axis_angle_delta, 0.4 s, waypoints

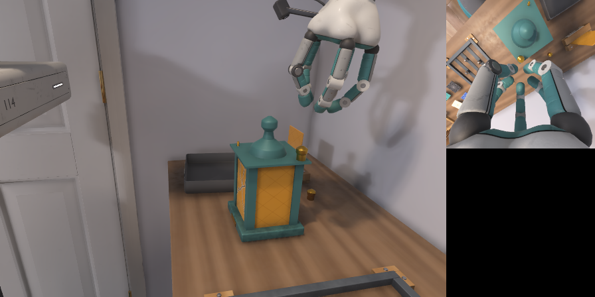R 609 -45 263, -15 15 -98, 99 1 -15, 27, tips 0 -21 146, 21 -7 147, 13 18 146, -13 18 146, -21 -7 146. Base. Camera 369 -463 342, 19 92 -34, 98 -19 1

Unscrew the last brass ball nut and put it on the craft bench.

position: -0.8 0.9 -6.4; gripper: 2.8; thumb: 0.0 0.0 0.0; index: 0.0 0.0 0.0; middle: 0.0 0.0 0.0; ring: 0.0 0.0 0.0; little: 0.0 0.0 0.0
